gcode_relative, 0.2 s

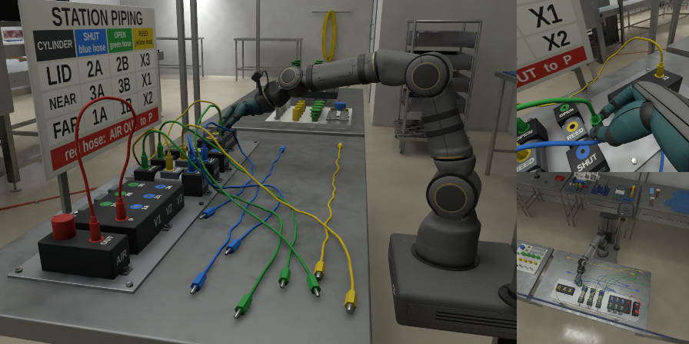R 615 -81 102, 56 57 -60, 63 -76 -13, 1, tips 10 31 104, 13 50 106, 6 38 53. Base. Camera 293 1011 357, 19 -93 -31, -98 -20 0

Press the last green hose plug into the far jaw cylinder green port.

G91 G1 X-26.2 Y-1.0 Z-7.1 A0.5 B-0.2 C1.9 S0.0
